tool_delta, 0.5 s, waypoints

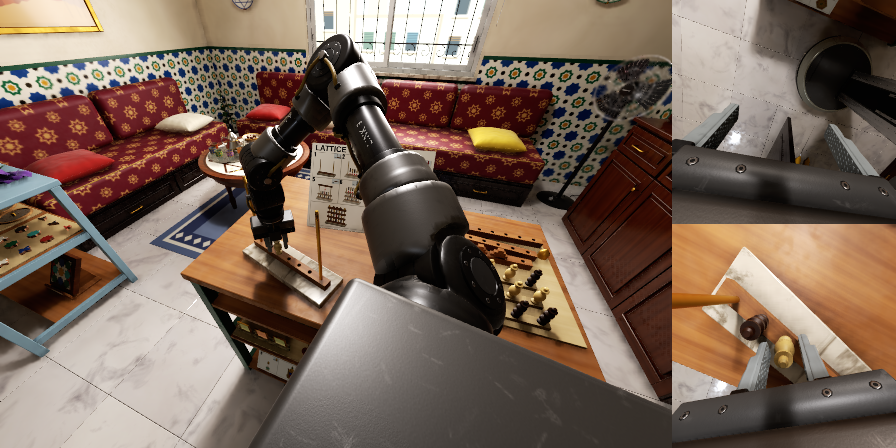R -177 520 518, -5 99 13, 95 0 31, 36. L -329 364 -7, 0 100 0, 96 0 -27, 110. Base. Head -62 40. Camera 1373, 0 64 77, 100 0 0

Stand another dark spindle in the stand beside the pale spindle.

R510531431 L500500500500500498500 B500500500 E500500
